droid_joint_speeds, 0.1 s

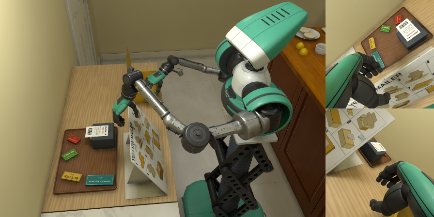R joints -16 33 23 121 64 -66 -30, 410 -318 1023, 23 12 -97, 84 48 26, 42, tips 15 19 124, 21 75 126, 4 75 126, -13 75 122, -27 77 110. L joints 84 19 -63 75 64 -102 49, 535 50 1201, -36 0 -93, -93 0 36, 49, tips 15 -15 124, 21 -79 125, 4 -79 125, -12 -79 121, -27 -82 110. Torso joints 398. Base. Camera 497 1046 2126, -8 -74 -66, -99 10 0

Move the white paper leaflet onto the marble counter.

[-0.02, -0.01, 0.01, 0.04, -0.01, 0.00, 0.02, 0.57, 0.000, 0.000, 0.000, 0.000, 0.000, 0.000, 0.000, 0.000, 0.000, 0.000, 0.000, 0.000, 0.000, 0.000, 0.000, -0.09, -0.27, -0.04, -0.55, 0.06, 0.05, -0.21, 0.53, 0.000, 0.000, 0.000, 0.000, 0.000, 0.000, 0.000, 0.012, 0.000, 0.000, 0.016, 0.000, 0.001, 0.010, 0.000, 0.000, 0.000, 0.000, 0.00]
